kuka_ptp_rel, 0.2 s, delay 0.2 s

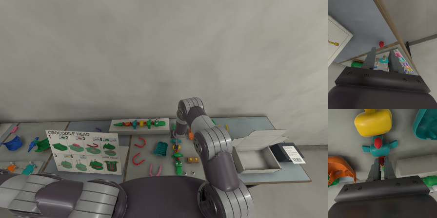R joints -13 60 26 90 15 -19 -3, 494 -110 36, 39 0 -92, 0 100 0, 15. L joints 81 83 -9 78 -106 -16 74, 209 739 62, 33 34 -88, -71 70 0, 37. Torso joints 807. Base. Head -2 49. Camera 20 0 900, 65 -3 -76, -4 -100 0

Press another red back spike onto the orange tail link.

R: PTP_REL {A1 0.01, A2 0.45, A3 -0.05, A4 -0.42, A5 -0.01, A6 0.02, A7 0.00}
R: GRIP(0.0)
